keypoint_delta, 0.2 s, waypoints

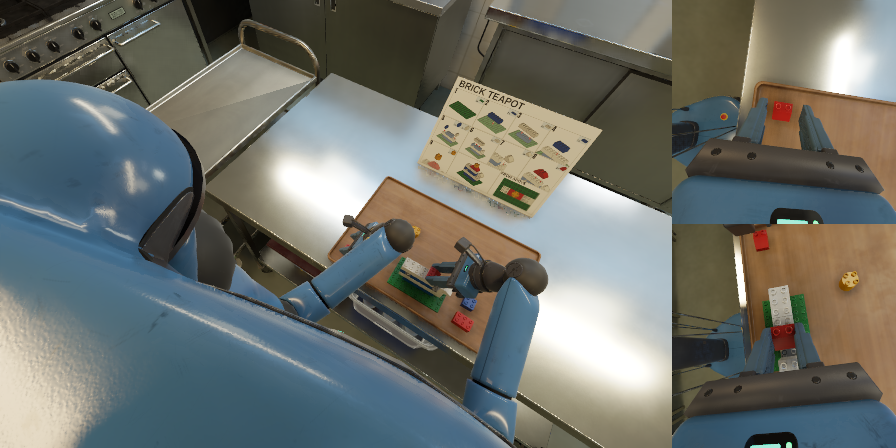R 257 738 270, -49 81 32, 55 0 84, 31. L 42 782 376, -43 85 31, 58 0 81, 46. Base. Camera 1696, 0 87 50, 100 0 0

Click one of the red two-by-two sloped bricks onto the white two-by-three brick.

R498502501517500527484500476 L500500502500500498501500498 B500500500
